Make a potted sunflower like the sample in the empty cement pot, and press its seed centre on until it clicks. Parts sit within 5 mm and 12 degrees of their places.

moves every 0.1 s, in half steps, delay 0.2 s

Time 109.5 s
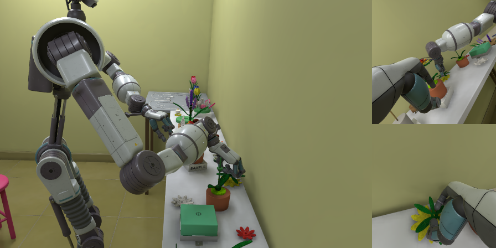C518 R556665565513598513576498435015t524533633i526581636m509555588e469618476 L482639617546584470430555545016t521467653i523417655m509446593e381568736

R498500499500500500500
hold
R500502500t500502500i500497499m500500499
R499506502m500500498
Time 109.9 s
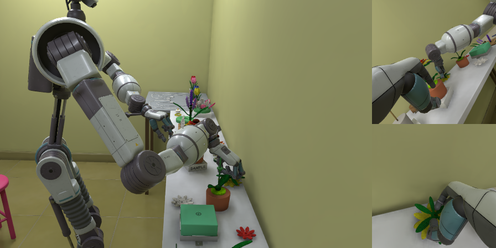C518 R556668566512599513575500434014t524533633i526581636m509555588e470619478 L482639616546584470430555545016t521467653i523417655m509446593e381568736

R499510502t500502499
R499512502
R499510502502498501500m500500499
R499510502
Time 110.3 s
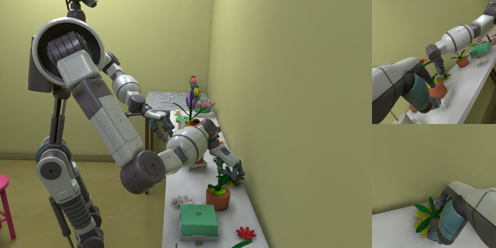C518 R556669567511599513575500434014t524533634i526581636m509555587e469620478 L482639617546584470430555545016t521467653i523417655m509446593e381568736

R500510500
R500510500
R501510498
R500500500
